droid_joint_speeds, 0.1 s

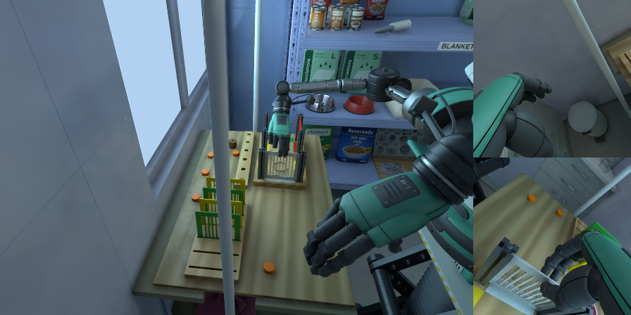R joints 83 81 -83 85 131 -83 -92, 423 -395 162, 1 8 -100, -1 100 8, 6, tips 15 36 124, 24 57 125, 6 56 125, -10 42 56, -22 42 51. L joints 114 65 -61 134 91 -110 75, 349 199 418, 0 0 -100, -98 -18 0, 96, tips 15 12 123, 21 -106 124, 4 -106 125, -13 -107 122, -28 -104 102. Torso joints 276. Base. Camera 473 465 754, 11 -80 -59, -99 -12 -1

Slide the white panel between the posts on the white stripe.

[0.00, 0.00, 0.00, 0.00, 0.00, 0.00, 0.00, 0.80, 0.000, 0.011, 0.000, 0.000, 0.000, 0.000, 0.000, 0.000, 0.000, 0.000, 0.007, 0.032, -0.001, -0.012, 0.012, 0.00, 0.00, 0.00, 0.00, 0.00, 0.00, 0.00, 0.00, 0.000, 0.000, 0.000, 0.000, 0.000, 0.000, 0.000, 0.000, 0.000, 0.000, 0.000, 0.000, 0.000, 0.000, 0.000, 0.000, 0.000, 0.000, 0.00]
